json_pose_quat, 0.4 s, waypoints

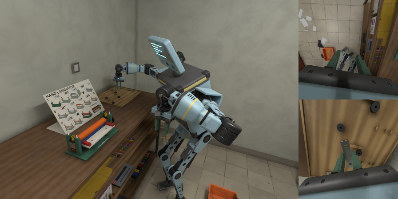R 373 -672 93, 0 -1 -100, 94 -34 1, 21. L 380 338 221, 0 0 -100, 51 -86 0, 48. Base. Camera 742 987 719, -37 -84 -41, -92 38 5
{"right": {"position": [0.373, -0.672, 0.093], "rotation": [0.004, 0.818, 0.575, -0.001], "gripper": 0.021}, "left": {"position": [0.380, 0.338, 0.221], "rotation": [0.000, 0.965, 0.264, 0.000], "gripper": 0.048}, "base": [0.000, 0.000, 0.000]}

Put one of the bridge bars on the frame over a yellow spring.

{"right": {"position": [0.423, -0.535, 0.122], "rotation": [-0.003, 0.732, 0.682, -0.001], "gripper": 0.000}}
